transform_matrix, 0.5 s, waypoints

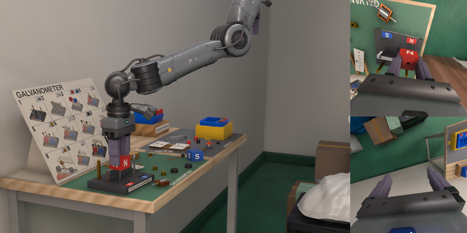R 392 -526 427, 0 0 -100, 0 100 0, 94. L 309 649 89, 0 -1 -100, -6 100 -1, 38. Base. Camera -483 1720 452, 49 -85 -18, -87 -50 1
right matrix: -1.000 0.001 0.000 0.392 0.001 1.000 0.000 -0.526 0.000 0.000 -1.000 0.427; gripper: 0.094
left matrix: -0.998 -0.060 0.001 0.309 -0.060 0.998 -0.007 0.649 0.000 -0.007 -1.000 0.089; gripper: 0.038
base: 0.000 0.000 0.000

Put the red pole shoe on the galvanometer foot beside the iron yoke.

right matrix: -1.000 0.001 0.000 0.392 0.001 1.000 0.000 -0.525 0.000 0.000 -1.000 0.427
left matrix: -0.998 -0.060 0.002 0.310 -0.060 0.998 -0.005 0.649 -0.001 -0.005 -1.000 0.053; gripper: 0.000
